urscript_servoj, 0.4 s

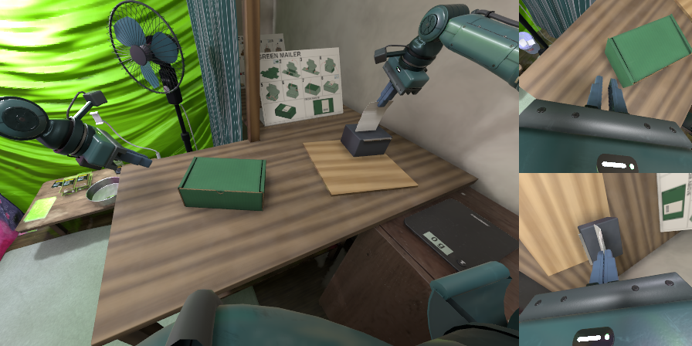R joints 112 58 -103 56 95 -79 -86, 589 -524 204, 37 -5 -93, 92 -11 37, 0. L joints 113 51 -116 100 113 -41 -17, 549 158 142, 37 -53 -76, -82 -57 -1, 12. Torso joints 341. Base. Head -14 41. Camera 111 -21 437, 73 -19 -66, -25 -97 0
servoj([1.9526, 1.0127, -1.8022, 0.9805, 1.6546, -1.3828, -1.4987]) # right
rq_move(255) # right
servoj([1.9640, 0.8956, -2.0188, 1.7383, 1.9755, -0.7167, -0.3000]) # left
rq_move(227) # left
set_torso([0.341])
set_base([0.000, 0.000, 0.0000])
set_head([-0.2509, 0.7217])

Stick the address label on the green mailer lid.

servoj([2.0324, 1.1282, -1.8497, 1.5325, 1.4731, -1.2783, -1.0077]) # right
rq_move(254) # right
servoj([1.9500, 0.8681, -1.9990, 1.7144, 1.9945, -0.7334, -0.3365]) # left
set_torso([0.340])
